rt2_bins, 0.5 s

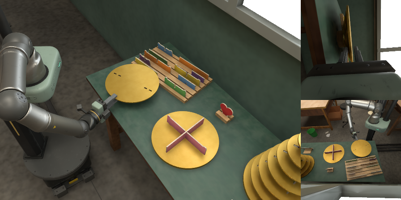R 423 -72 63, 62 78 0, 0 0 100, 20. Base. Camera 563 -940 1054, 2 65 -76, 100 -3 0

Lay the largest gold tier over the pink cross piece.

0 128 128 128 128 128 128 255 128 128 128
